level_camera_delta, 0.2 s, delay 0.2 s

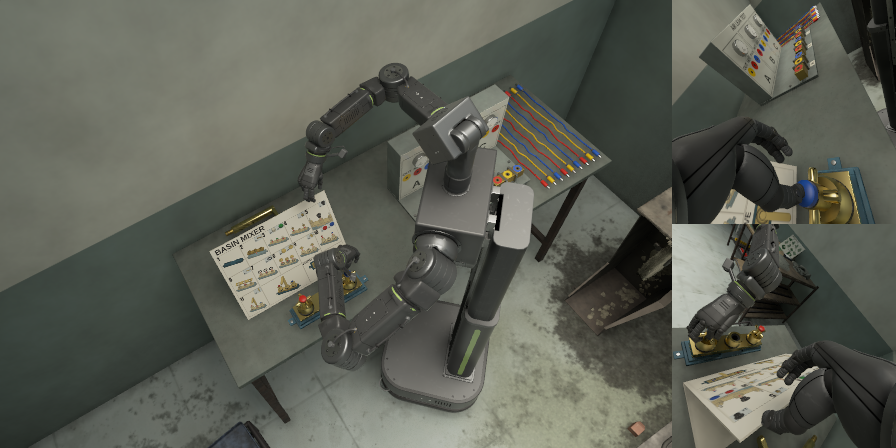R -175 1382 966, 1 100 1, -46 1 -89, 39, tips 13 13 105, 20 65 105, 5 65 105, -8 34 55, -18 33 50. L -75 1555 791, -1 100 -1, -49 -2 -87, 33, tips 13 -16 104, 20 -62 105, 6 -62 105, -9 -33 55, -18 -33 50. Base. Camera 1692, -7 85 52, 100 8 0

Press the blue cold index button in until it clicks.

R492500507501502500493t500507499i500497500m500497499r500500500l500500499 L500506499501500499514t500510502i500491501m500491501r500500500l500500500 B500500500
